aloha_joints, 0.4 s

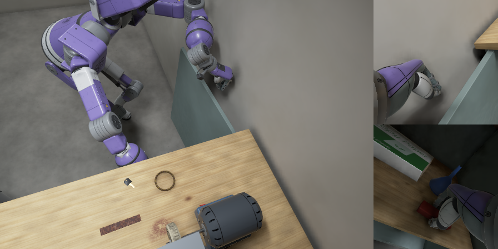R joints -67 139 39 51 53 -29 114, 611 -497 474, 3 -4 -100, 63 -78 5, 25, tips 15 24 125, 22 64 126, 4 64 126, -13 63 122. L joints 138 15 -89 85 -129 96 -90, 670 31 869, 16 7 -98, -89 -42 -18, 0, tips 14 -39 124, 22 -48 125, 4 -49 124, -12 -51 122. Torso joints 206. Camera 693 -691 1712, -9 49 -87, 90 41 13
[2.413, 0.265, -1.560, 1.476, -2.252, 1.675, -1.563, 0.00, 0.014, -0.039, 0.124, 0.022, -0.048, 0.125, 0.004, -0.049, 0.124, -0.012, -0.051, 0.122, -1.161, 2.432, 0.682, 0.886, 0.923, -0.504, 1.991, 0.26, 0.015, 0.024, 0.125, 0.022, 0.064, 0.126, 0.004, 0.064, 0.126, -0.013, 0.063, 0.122, 0.206]

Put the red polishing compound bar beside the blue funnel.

[2.413, 0.265, -1.560, 1.477, -2.252, 1.675, -1.563, 0.00, 0.015, -0.043, 0.122, 0.022, -0.050, 0.125, 0.004, -0.049, 0.124, -0.012, -0.052, 0.122, -1.137, 2.418, 0.677, 0.920, 0.912, -0.519, 1.994, 0.36, 0.015, 0.018, 0.124, 0.022, 0.072, 0.126, 0.004, 0.071, 0.125, -0.013, 0.071, 0.122, 0.206]
